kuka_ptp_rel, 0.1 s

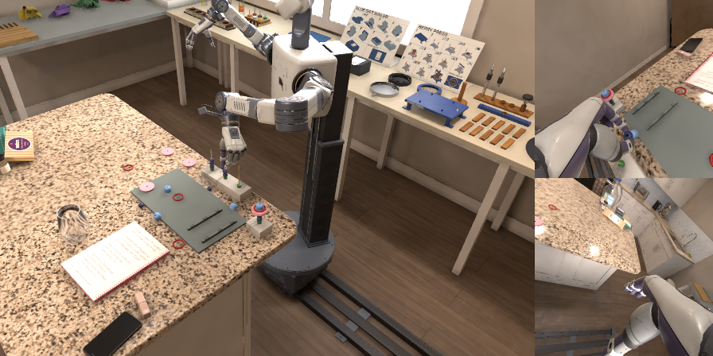R joints -33 64 75 119 84 -97 3, 338 -526 261, 0 0 -100, 100 0 0, 96, tips 15 -12 123, 21 106 124, 4 106 125, -13 107 122, -28 104 102. L joints 116 52 -120 128 -102 108 -4, 440 313 163, 26 4 -96, 17 -98 0, 5, tips 15 -32 125, 16 -59 126, 6 -44 67, -10 -41 60, -22 -41 54. Torso joints 761. Base. Camera 717 1505 1072, -27 -74 -62, -95 32 3

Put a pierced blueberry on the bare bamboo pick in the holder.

R: PTP_REL {A1 -0.03, A2 -0.09, A3 -0.08, A4 0.00, A5 -0.06, A6 0.10, A7 -0.07}
L: PTP_REL {A1 1.45, A2 -0.65, A3 -0.90, A4 2.61, A5 1.86, A6 -0.29, A7 2.87}
L: GRIP(0.0)
